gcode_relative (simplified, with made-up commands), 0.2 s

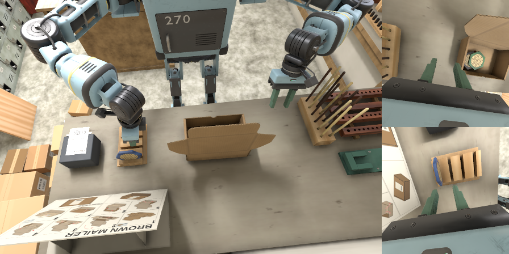R 503 -239 161, 1 -20 -98, -100 -5 -1, 34. L 438 276 196, 35 -10 -93, -2 -99 10, 40. Base. Camera 838 -39 840, -47 0 -89, 8 100 -4

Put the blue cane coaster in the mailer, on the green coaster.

T1 G91 G1 X16.9 Y-25.7 Z-19.5 A-0.4 B0.4 C-1.2 S34.4
